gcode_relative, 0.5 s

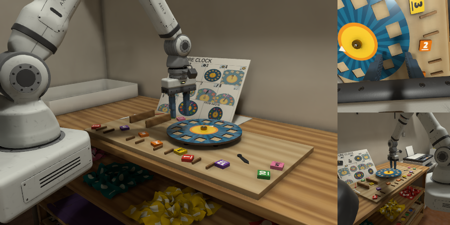R 478 -233 922, 1 -1 -100, -84 55 -1, 42. Base. Camera -443 -612 1201, 88 40 -27, 41 -91 -3

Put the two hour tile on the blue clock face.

G91 G1 X-58.9 Y52.7 Z-42.1 A0.0 B0.1 C-2.5 S43.0
